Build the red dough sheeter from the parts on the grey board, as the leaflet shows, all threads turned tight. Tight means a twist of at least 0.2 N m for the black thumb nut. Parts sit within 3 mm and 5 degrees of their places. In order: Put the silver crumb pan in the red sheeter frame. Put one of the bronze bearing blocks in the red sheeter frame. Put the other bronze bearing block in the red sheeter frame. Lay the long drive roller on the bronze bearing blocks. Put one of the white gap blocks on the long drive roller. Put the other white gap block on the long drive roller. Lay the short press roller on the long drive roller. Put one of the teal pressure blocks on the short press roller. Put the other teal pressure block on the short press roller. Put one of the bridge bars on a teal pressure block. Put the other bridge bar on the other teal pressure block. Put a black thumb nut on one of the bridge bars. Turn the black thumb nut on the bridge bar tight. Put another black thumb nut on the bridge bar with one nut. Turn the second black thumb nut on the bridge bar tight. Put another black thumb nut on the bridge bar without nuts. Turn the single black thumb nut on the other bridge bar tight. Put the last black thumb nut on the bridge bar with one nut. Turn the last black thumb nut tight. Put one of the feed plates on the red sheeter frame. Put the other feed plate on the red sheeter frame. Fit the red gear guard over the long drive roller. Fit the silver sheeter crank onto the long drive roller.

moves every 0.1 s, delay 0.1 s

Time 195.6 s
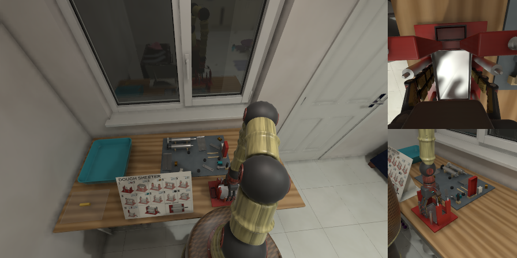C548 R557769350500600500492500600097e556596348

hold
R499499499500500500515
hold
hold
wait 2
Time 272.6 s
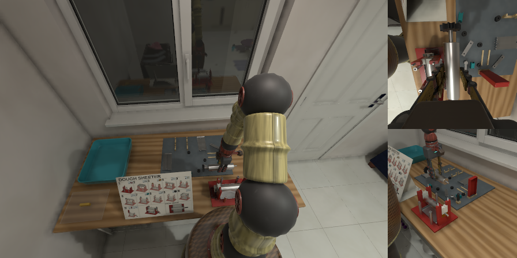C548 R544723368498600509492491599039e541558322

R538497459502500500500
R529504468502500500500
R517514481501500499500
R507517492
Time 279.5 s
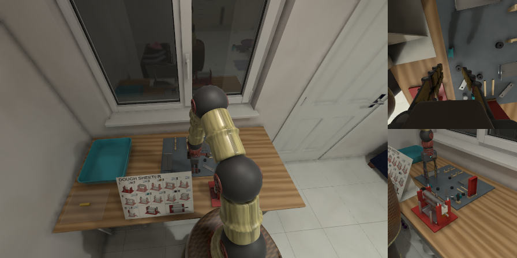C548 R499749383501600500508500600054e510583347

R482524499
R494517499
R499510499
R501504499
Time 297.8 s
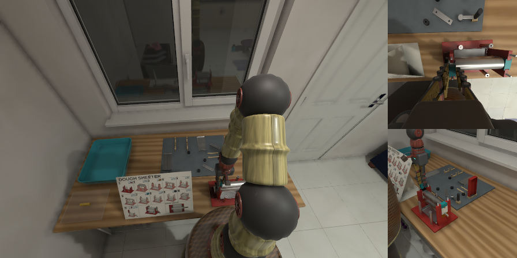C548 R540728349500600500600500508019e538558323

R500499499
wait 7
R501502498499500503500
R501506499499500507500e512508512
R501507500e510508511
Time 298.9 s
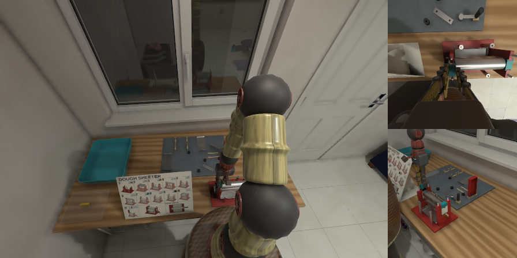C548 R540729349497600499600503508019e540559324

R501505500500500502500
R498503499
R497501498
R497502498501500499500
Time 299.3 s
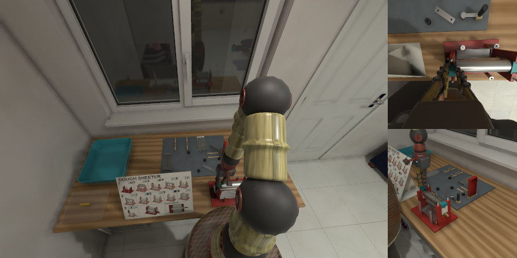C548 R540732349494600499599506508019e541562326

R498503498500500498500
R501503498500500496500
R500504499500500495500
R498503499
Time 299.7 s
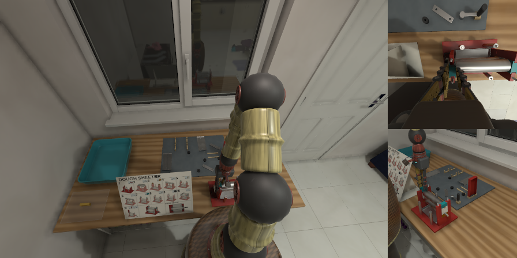C548 R540733349498600499600502508019e540562331

hold
hold
R500499498
R500499499501500500517
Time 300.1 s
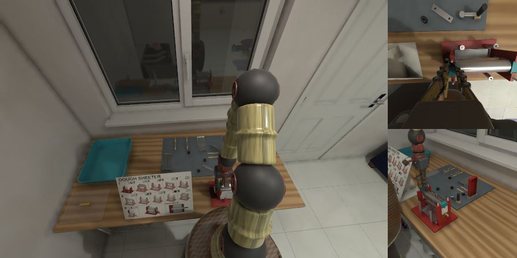C548 R540734349500600499600500508019e539562335

hold
hold
hold
hold
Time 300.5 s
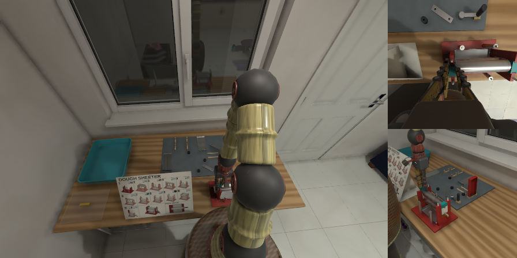C548 R540734349500600500600500508020e539562336

hold
hold
hold
R499497498
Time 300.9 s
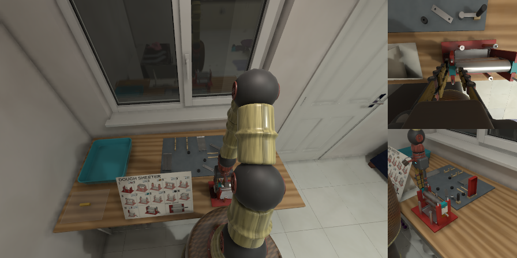C548 R540734349500600500600500508035e539562336

R500487498
R500475500
R499467505500497500500
R497467509500493500500
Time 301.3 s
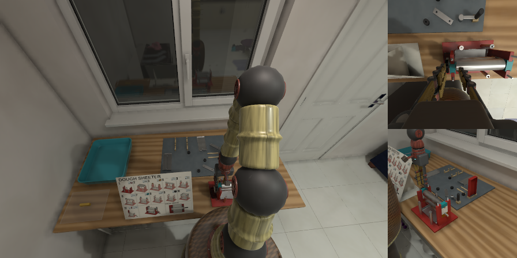C548 R540728349500600500600500509036e539558330

R494482519500488500500
R492502528500483500500
R490522537500478500500
R489533542500475500500
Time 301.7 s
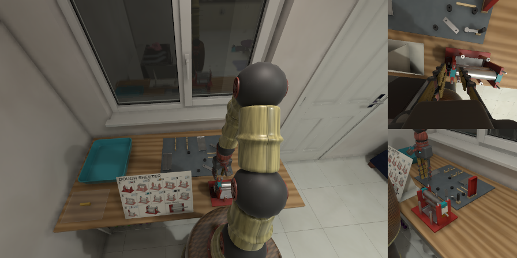C548 R537723360500600500596500529036e537554328

R489537543500474500500
R489537542501473500500
R489537541501473501500
R489536541501474501500
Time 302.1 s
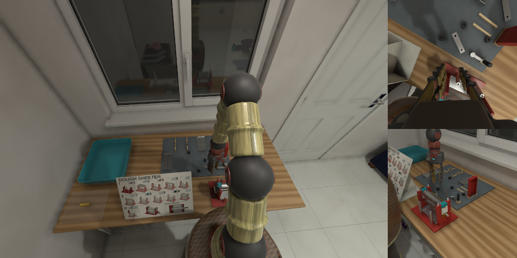C548 R532740377500600499577501564036e533569344

R489534539502476501500
R491532534502479501500
R494528521502486500500
R497523509502493500500
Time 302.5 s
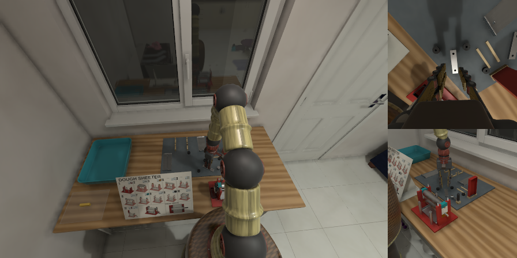C548 R529755393499600499552502585036e531586357

R499514501
R500507499
hold
R500500498500500500500
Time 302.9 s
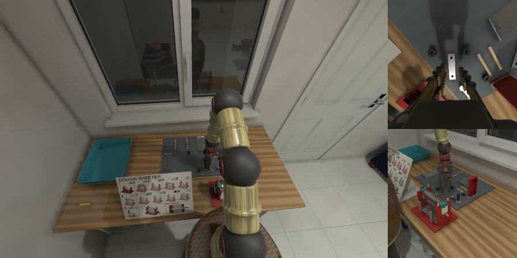C548 R528761395499600500549500587036e530593361

hold
hold
R499506499
R499513498
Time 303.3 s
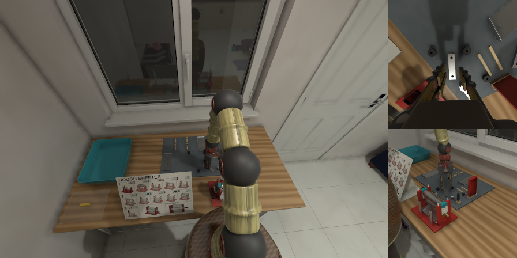C548 R528762395499600500549500587036e530593361

R499516497
R499512499
R500508498
R500503498
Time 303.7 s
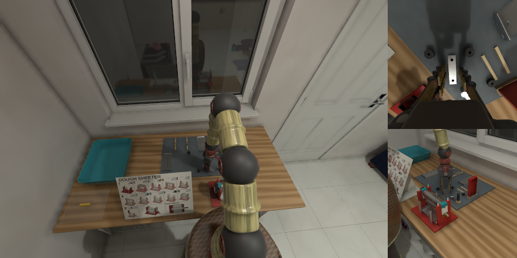C548 R528769395500600499549501587036e530599364

R500500499
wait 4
R499498499500500500464
hold
hold
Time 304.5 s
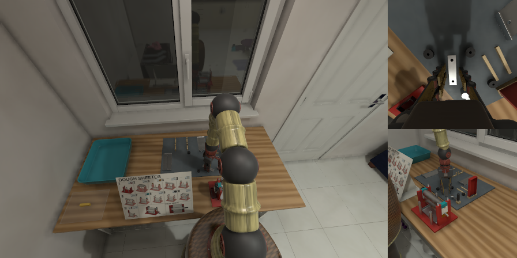C548 R528769395500600499549501587036e530600364

hold
hold
hold
hold
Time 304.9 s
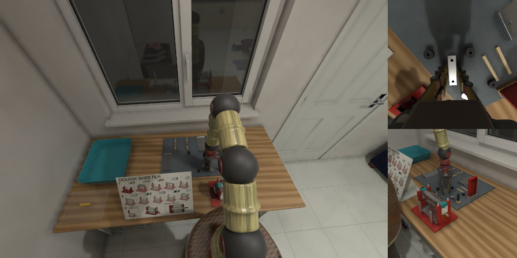C548 R528769395500600499549501587023e530600364

hold
hold
hold
hold
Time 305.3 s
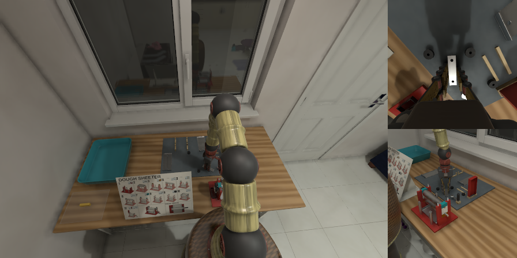C548 R528769395500600500549501587022e530600364

hold
R501492498
R501481498
R507468494501503500500
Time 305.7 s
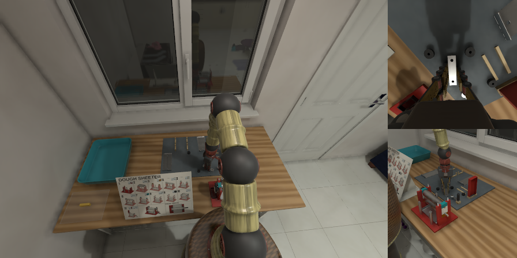C548 R528766394499600500549501587021e530597363

R516458487500508500500
R526454480500513500500
R532455476499516500500
R535458473499517500500
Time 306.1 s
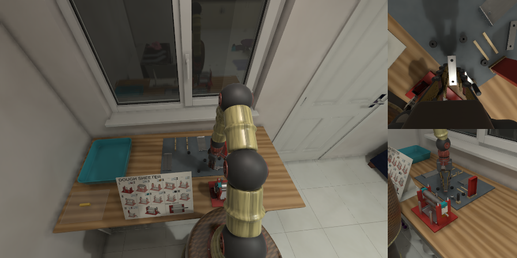C548 R536750388499600501561500580021e535584356

R536459472499518499500
R538461471499519499500
R540463470499520499500
R542468468499521500500
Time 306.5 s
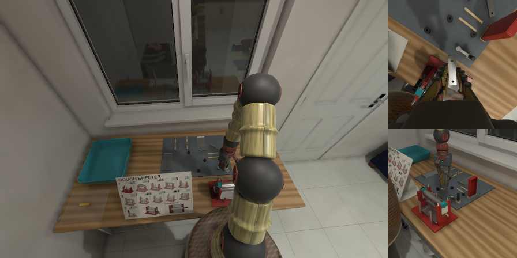C548 R552734377499600501580500560021e545568342

R544473466499522500500
R546479465499523499500
R547483464499523499500
R543488467499521499500
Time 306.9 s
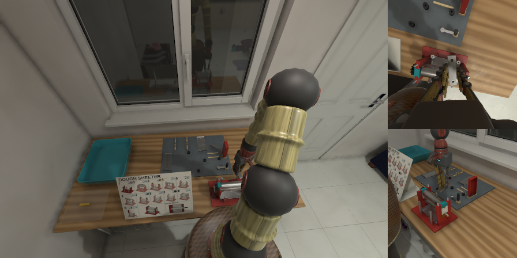C548 R570724363499600501595501531021e556558328

R535493473499517499500
R523502481499512499500
R512512490499507499500
R504516496
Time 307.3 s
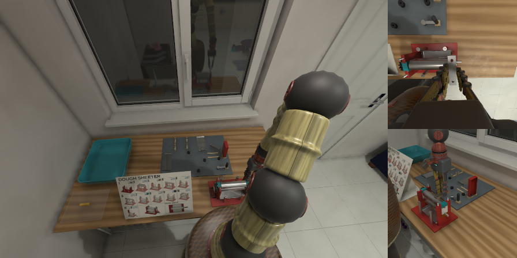C548 R583724354499600500600501509021e566557323

R501511498
R500504499
hold
hold
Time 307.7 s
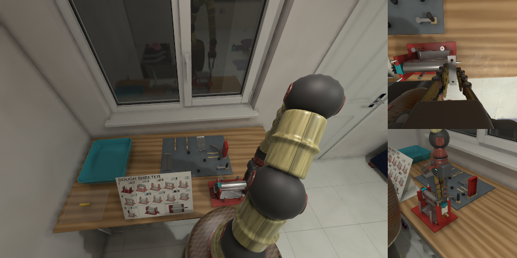C548 R583728353500600500600500508021e567559324

hold
hold
hold
hold
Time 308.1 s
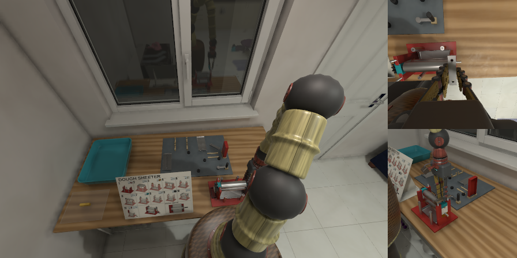C548 R583728353500600500600500508021e567560324

hold
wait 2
R500500498
R499502498
R499503499
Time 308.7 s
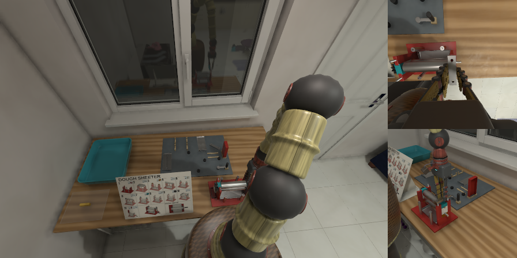C548 R583728353500600500600500508021e567560325

R499504499
R500504498
R500504498
R500504499
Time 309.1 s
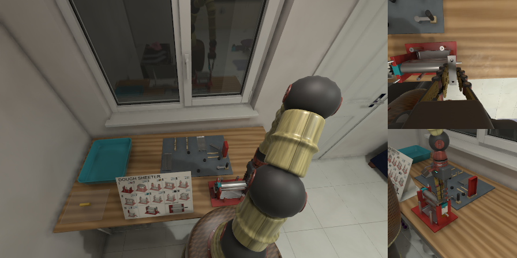C548 R583731353500600500600500508021e569562327

R499504499
R499504498
R499504498
R500503499
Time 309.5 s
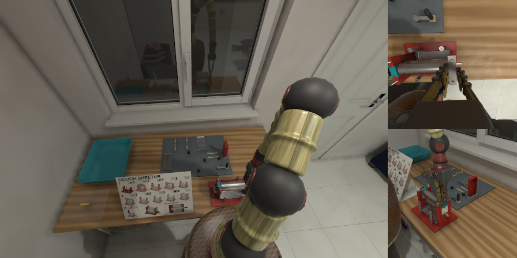C548 R583733353500600500600500508021e569563328

R500503499
hold
R500498499
hold
hold
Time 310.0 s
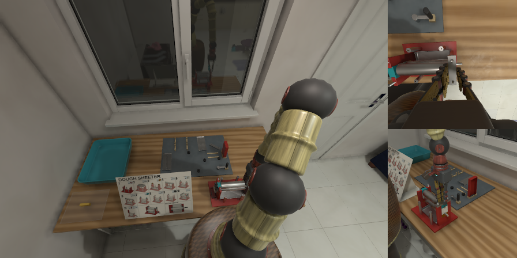C548 R583734353500600500600500508021e570565329

hold
R499498498
hold
R499498499501500500515
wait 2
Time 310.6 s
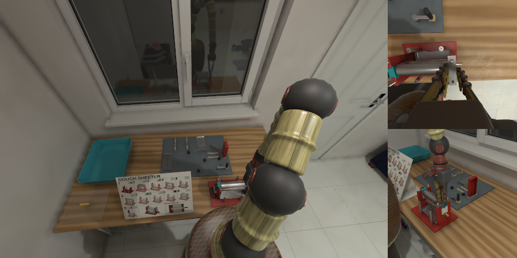C548 R583734353500600500600500508021e570565329

R500499498
hold
hold
hold
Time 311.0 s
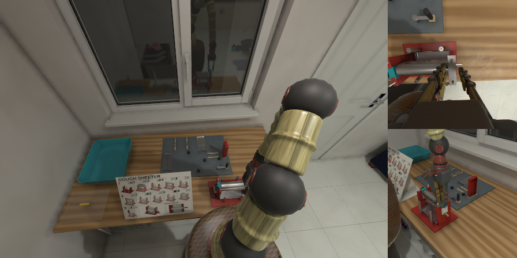C548 R583734353500600501600500508037e570565329

R499489499
R498476500500499499500
R492471507500497499500
R483474515500494500500
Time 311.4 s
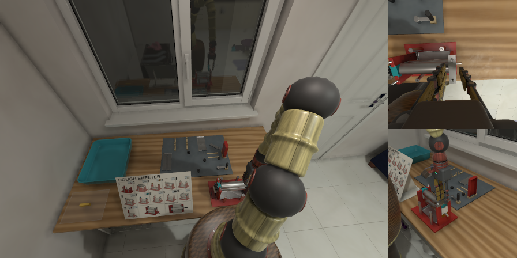C548 R582728353500600501600499510036e565559324

R472484528500490500500
R463494540500487500500
R458499546500485501500
R457500548500484501500
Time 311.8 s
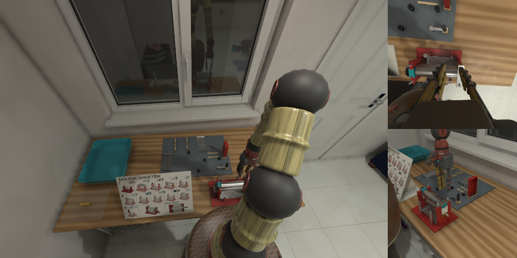C548 R572723365501600501597499522036e557558328

R460500549500484501500
R464501551501484501500
R469503554501483501500
R474506557501483501500
